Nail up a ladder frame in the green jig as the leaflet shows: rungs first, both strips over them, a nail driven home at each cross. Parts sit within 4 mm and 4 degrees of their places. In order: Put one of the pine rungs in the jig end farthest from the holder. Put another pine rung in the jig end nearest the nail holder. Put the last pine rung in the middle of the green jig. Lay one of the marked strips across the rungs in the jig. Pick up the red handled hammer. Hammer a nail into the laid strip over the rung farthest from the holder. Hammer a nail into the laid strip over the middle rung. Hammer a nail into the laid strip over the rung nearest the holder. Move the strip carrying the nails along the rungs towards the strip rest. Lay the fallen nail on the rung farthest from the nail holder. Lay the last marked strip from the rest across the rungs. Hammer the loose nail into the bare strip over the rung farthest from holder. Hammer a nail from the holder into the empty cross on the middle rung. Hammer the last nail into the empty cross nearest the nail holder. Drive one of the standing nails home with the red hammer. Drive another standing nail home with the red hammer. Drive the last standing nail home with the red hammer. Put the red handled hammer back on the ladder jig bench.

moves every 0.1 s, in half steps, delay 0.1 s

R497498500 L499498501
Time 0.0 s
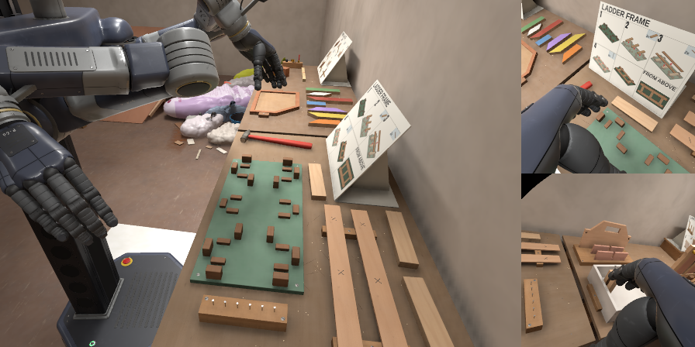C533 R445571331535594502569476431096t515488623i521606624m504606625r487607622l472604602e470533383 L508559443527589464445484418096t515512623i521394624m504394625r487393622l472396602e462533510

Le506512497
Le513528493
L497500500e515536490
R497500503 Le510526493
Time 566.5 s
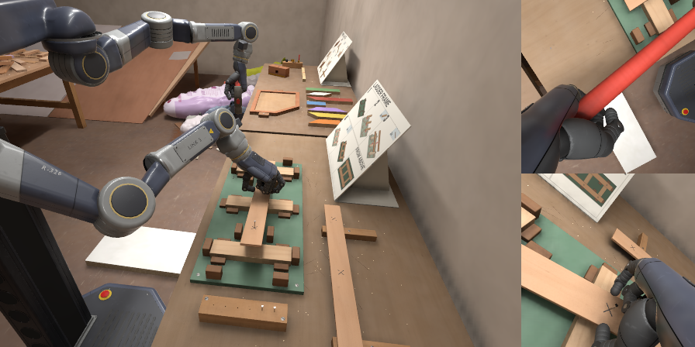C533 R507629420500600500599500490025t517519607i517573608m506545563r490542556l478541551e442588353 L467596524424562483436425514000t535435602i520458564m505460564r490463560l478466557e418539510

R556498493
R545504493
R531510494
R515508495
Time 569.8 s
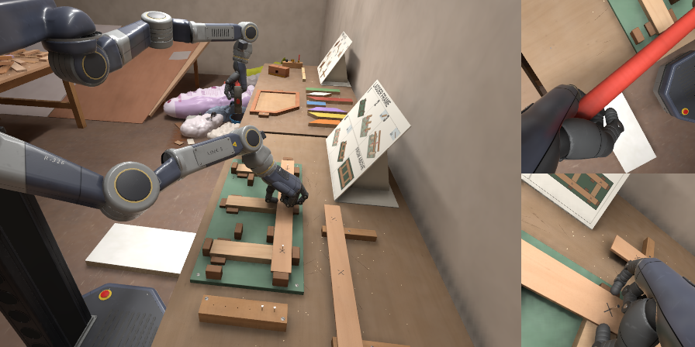C533 R521637418501600505599500488025t516519607i517574608m506545563r489543556l478541551e443584358 L467596524424562483436425514000t535435602i521458564m505460564r490463560l478466557e418539510

Rt500499500i500501500
Rt499498501i500502500
Rt499496502i500504500 Lr500493492
Rt499495503i499506502m500500501 Li500499498
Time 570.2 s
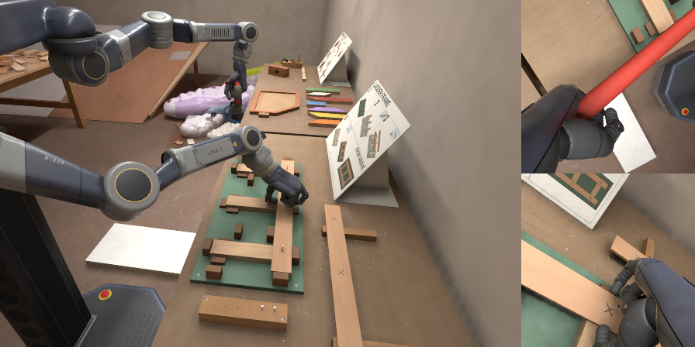C533 R521637418501600505599500487027t516518608i517575608m506545563r489543556l478541551e443584358 L467596524424562483436425514000t535435602i521458564m505460564r490463560l478466557e418539510

Rt500496503i499505504m500499505r500500503l501499504
Rt499497502i498503503m500500506r500498506l500499503
R496500499t500497502m500500506r500499503l501498506
Rm500500506r500498505
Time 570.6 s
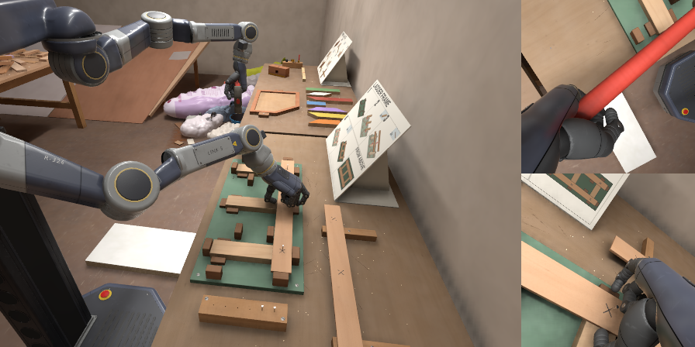C533 R521637418501600505599500487033t515514610i515581612m506544568r490542560l478540554e443584358 L467596524424562483436425514000t535435602i521458564m505460564r490463560l478466557e418539510

Rt500497501m500499505r500499504l501499504 Li500499497
Rt500496501r501498503 Lm501499498
R496500496t501496501r500500502
Lr499493493
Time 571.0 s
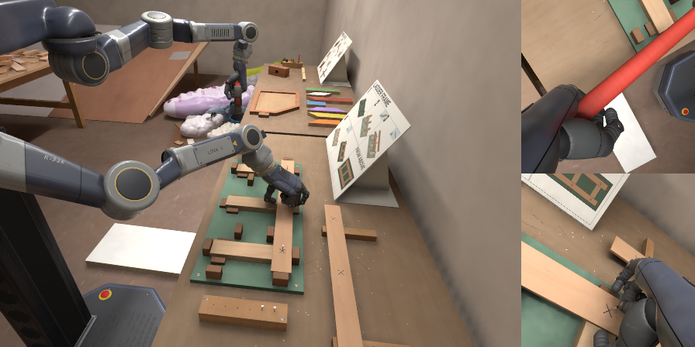C533 R521637418501600505599500487034t515513611i515581612m506543574r490540565l479539559e443584358 L467596524424562483436425514000t535435602i520458564m506460564r490463560l478466557e418539510

R497498497r500500501 Lm500499498
R496494499
R496488499
R497474497t500501500
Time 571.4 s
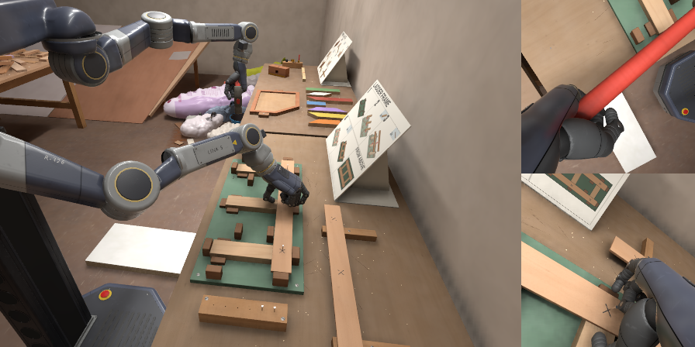C533 R521636418500600505599500487037t516510612i515581612m506543574r490540566l479539559e443584358 L467596524424562483436425514000t535435602i520458564m506460564r490463560l478466557e418539510

R497462497 Lm499499498
R497452497t499502499 Li500498497
R497444497
R497446497e513476498
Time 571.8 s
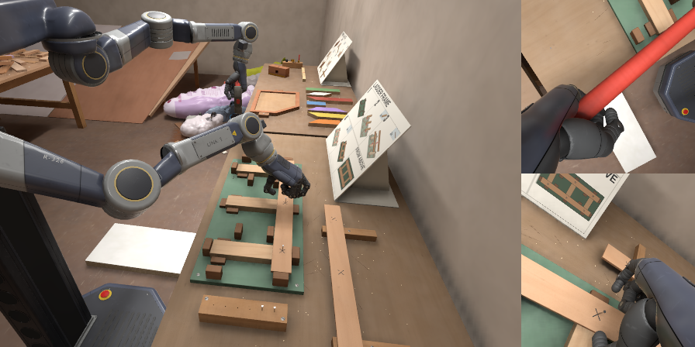C533 R521627418501600505599500487035t515512611i515581612m506543574r490540566l479539559e444582357 L467596524424562483436425514000t535435602i520458564m505460564r490463560l478466557e418539510

R497454497 Lr499493492
R499472499
hold
R497498497
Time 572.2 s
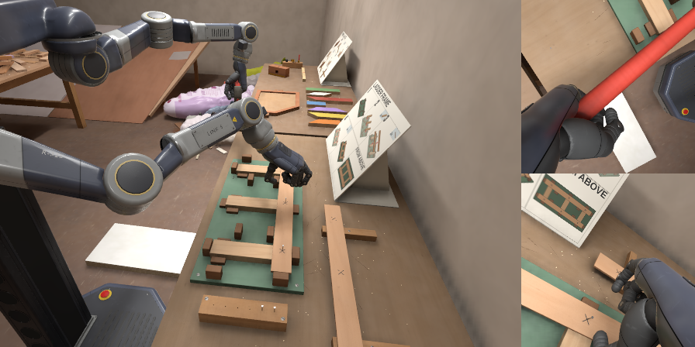C533 R521620418501600505599500487035t515512611i515581612m506543574r490540566l479539559e446579356 L467596524424562483436425514000t535435602i520458564m505460564r490463560l478466557e418539510

hold
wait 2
Li501499497m500498498 B500502500
B500503500
Lm501499498 B500504500
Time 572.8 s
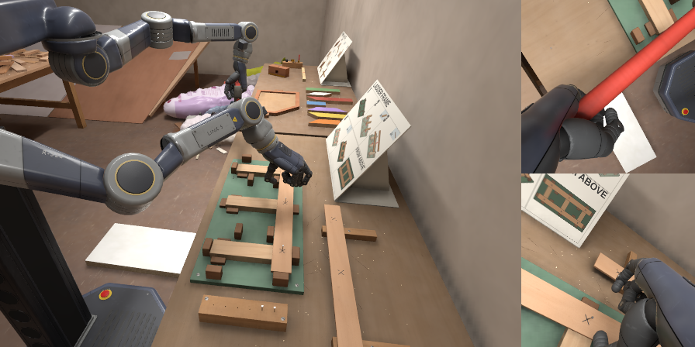C533 R521620418501600505599500487035t515512611i515581612m506543574r490540566l479539559e446579356 L467596524424562483436425514000t535435602i521458564m505460564r490463560l478466557e418539510

B499505500
B499507500
Lm500499498 B500508500
B500508500
